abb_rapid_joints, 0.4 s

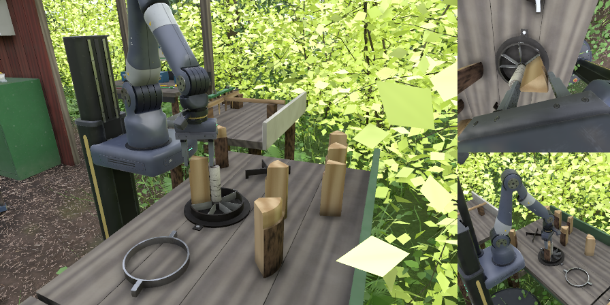R joints 22 23 116 0 41 -136, 348 -115 156, -1 0 -100, -91 -41 1, 60. Torso joints 512. Base. Camera 808 -783 497, -44 82 -37, 89 46 -4
MoveAbsJ [21.7,23.1,116.2,-0.2,41.0,-136.1], vmax, fine, tool0;
g_MoveTo 59.8;
Set_torso [512.1];
Set_base [0.0,0.0,0.0];

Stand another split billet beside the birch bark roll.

MoveAbsJ [21.7,22.7,116.0,-0.2,41.6,-136.0], vmax, fine, tool0;
g_MoveTo 66.1;
Set_base [0.1,0.0,0.0];
